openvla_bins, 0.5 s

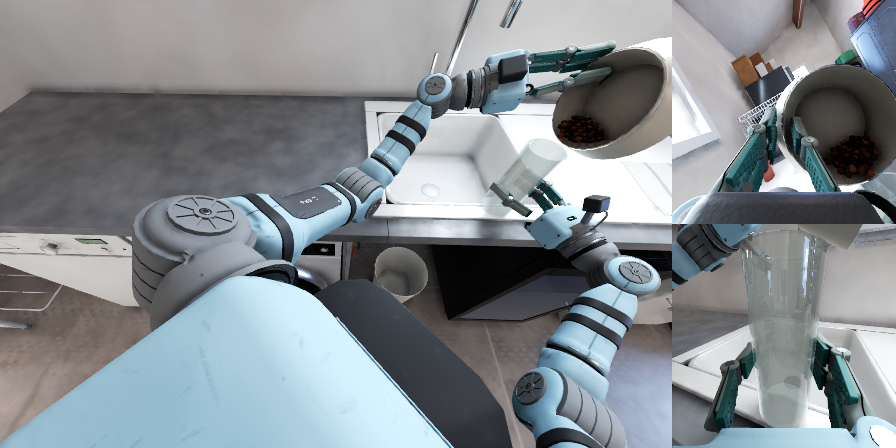R 385 -85 509, -33 -76 57, 95 -27 18, 63. L 405 -250 371, 94 -3 -33, 1 100 -7, 18. Camera 1375, 0 -55 -83

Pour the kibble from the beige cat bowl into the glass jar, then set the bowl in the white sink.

128 128 128 128 128 128 113 121 130 130 129 144 119 0
